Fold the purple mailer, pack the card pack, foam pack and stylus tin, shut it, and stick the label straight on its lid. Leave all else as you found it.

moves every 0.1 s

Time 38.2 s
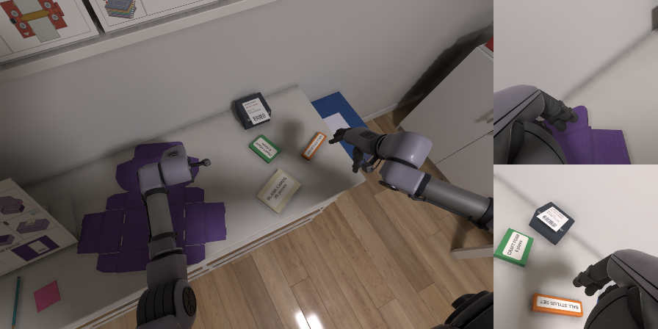C565 R580669339500600500457500590096t515488623i526605624m505606625r484606622l460602603e642601256 L448694340500600500543500410096t515512623i526395624m505394625r484394622l460398603e465636237

hold
L499500500
L496501499500499501500
L490504497501497504500
L483506495502495506500
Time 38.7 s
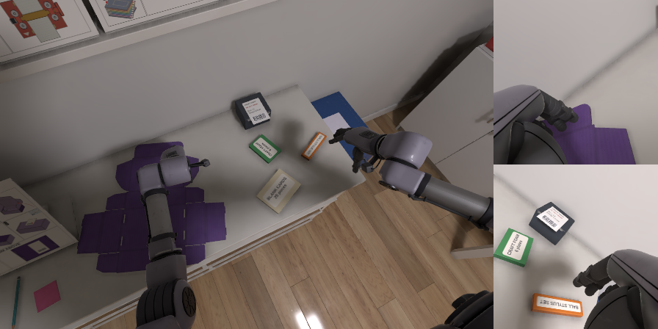C565 R580669339500600500457500590096t515488623i526605624m505606625r484606622l460602603e642601256 L446695340497600501545502411096t515512623i526395624m505394625r484394622l460398603e465636236

L476508492503494508500
L469509490504493510500
L464509487505492512500
L459507485506492515500
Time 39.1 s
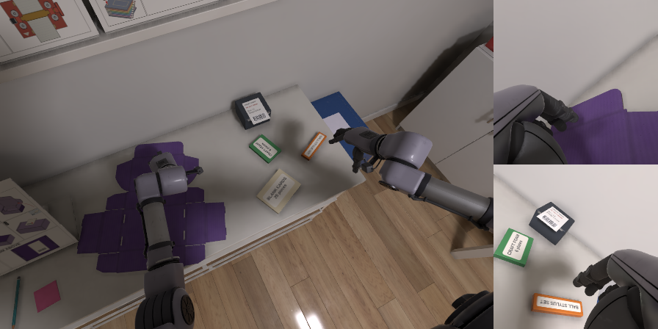C565 R580669339500600500457500590096t515488623i526605624m505606625r484606622l460602603e642601256 L433699336483598505553514416096t515512623i526395624m505394625r484394622l460398603e463639231

L456506481507493517500
L455502479508494519500
L455498478509496520500
L457493479511498520500
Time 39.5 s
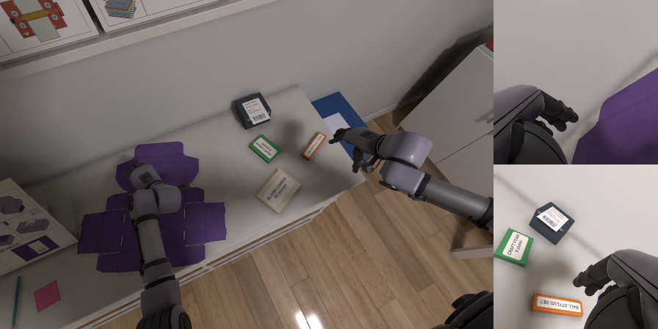C565 R580669339500600500457500590096t515488623i526605624m505606625r484606622l460602603e642601256 L412699327456589514553538424096t515512623i526395624m505394625r484394622l460398603e462644223

L462486482513502520500
L472477489516508519500
L485467496520516517500
L502462502520523513500
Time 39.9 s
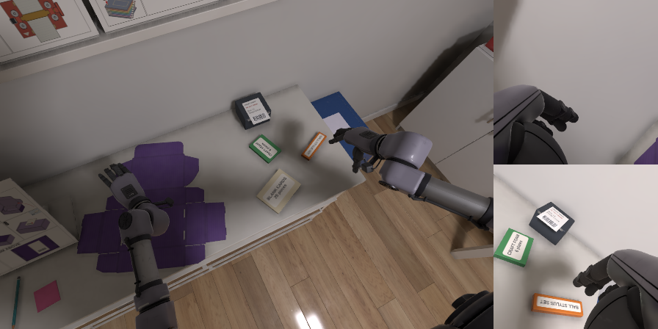C565 R580669339500600500457500590096t515488623i526605624m505606625r484606622l460602603e642601256 L399688323438567540530568433096t515512623i526395624m505394625r484394622l460398603e461649211

L517463503517528508500
L529470500511532503500e501506477
L534481492503532500500
L536492484495531497500
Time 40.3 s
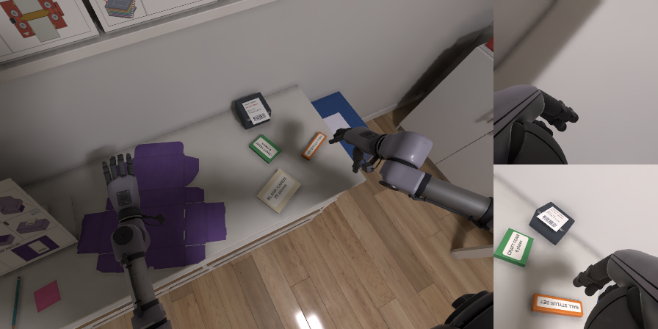C565 R580669339500600500457500590096t515488623i526605624m505606625r484606622l460602603e642601256 L411676324461555574496579439096t515512623i526395624m505394625r484394622l460398603e462651201

L533502476488527495500
L528511468482523494500
L521517461477517493500
L514519456473512493500
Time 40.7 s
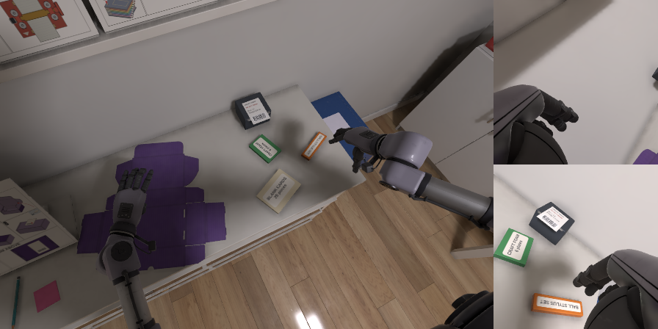C565 R580669339500600500457500590096t515488623i526605624m505606625r484606622l460602603e642601256 L424680310491575565479563425096t515512623i526395624m505394625r484394622l460398603e462652191

L507518452472506494500
L501516450472501495500
L496513452473496496500
L493510453474493496500
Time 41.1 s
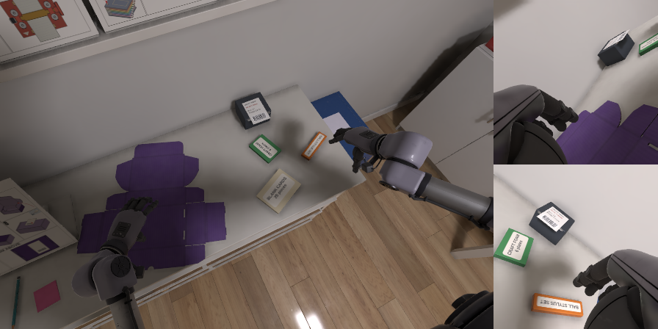C565 R580669339500600500457500590096t515488623i526605624m505606625r484606622l460602603e642601256 L425688287499596529481529406096t515512623i526395624m505394625r484394622l460398603e463653183

L493506457478492497500
L492503461480491499500
L493501467483491500500
L495499475488492500500
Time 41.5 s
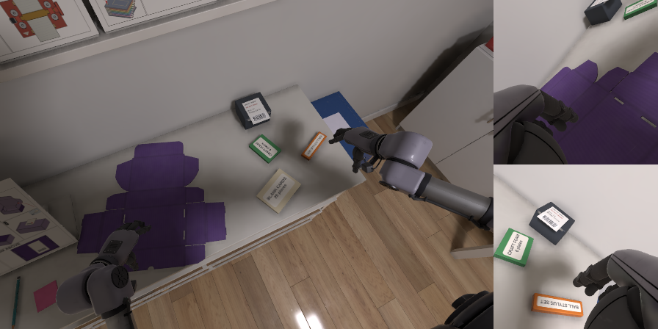C565 R580669339500600500457500590096t515488623i526605624m505606625r484606622l460602603e642601256 L422690269500600501494501400096t515512623i526395624m505394625r484394622l460398603e462652178

L496499481491494500500
L497499488494496500500
L499499496497498500500
hold
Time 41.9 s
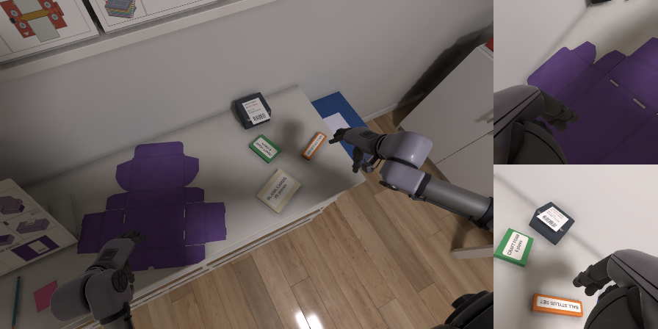C565 R580669339500600500457500590096t515488623i526605624m505606625r484606622l460602603e642601256 L421690263500600491501491400096t515512623i526395624m505394625r484394622l460398603e463652177

hold
L500500500
hold
R492504496500498500500
R480509490499495499500
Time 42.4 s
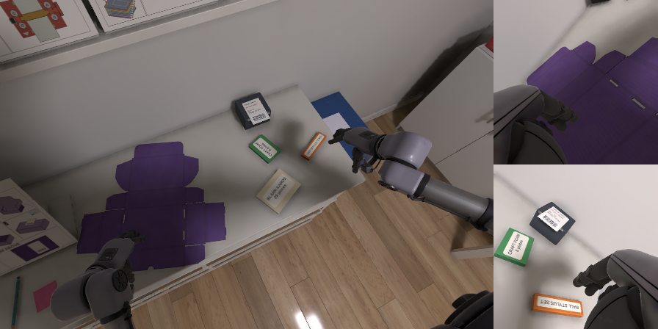C565 R579670339500600500456500590096t515488623i526605624m505606625r484606622l460602603e641605254 L421690263500600491501491400096t515512623i526395624m505394625r484394622l460398603e463652177

R469514485498492499500
R464516483498490499500
R462517483499489499500
R461517482499489499500
